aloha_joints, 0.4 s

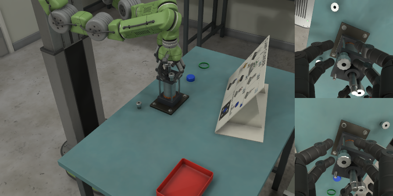R joints -15 24 48 36 128 137 -56, 606 -53 187, 1 0 -100, -94 -34 -1, 34, tips 18 -25 147, 18 25 147, -18 26 147, -18 -25 147. L joints -19 3 64 46 119 149 -23, 530 44 187, 0 0 -100, 94 34 0, 34, tips 19 25 146, 18 -25 146, -18 -25 147, -18 25 147. Torso joints 827. Base. Camera 1219 -993 935, -49 62 -61, 81 59 -5
[-0.331, 0.055, 1.118, 0.802, 2.073, 2.605, -0.393, 0.27, 0.019, 0.025, 0.146, 0.018, -0.025, 0.146, -0.018, -0.025, 0.147, -0.018, 0.025, 0.147, -0.268, 0.414, 0.843, 0.625, 2.242, 2.388, -0.983, 0.27, 0.018, -0.025, 0.147, 0.018, 0.025, 0.147, -0.018, 0.026, 0.147, -0.018, -0.025, 0.147, 0.827, 0.000, 0.000, 0.000]

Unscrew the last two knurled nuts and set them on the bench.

[-0.324, 0.070, 1.175, 0.690, 2.155, 2.501, -0.882, 0.09, 0.019, 0.014, 0.144, 0.018, -0.010, 0.142, -0.018, -0.009, 0.143, -0.018, 0.010, 0.142, -0.274, 0.388, 0.800, 0.739, 2.170, 2.482, -0.484, 0.06, 0.018, -0.011, 0.143, 0.018, 0.007, 0.142, -0.018, 0.007, 0.142, -0.018, -0.008, 0.142, 0.827, 0.000, 0.000, 0.000]
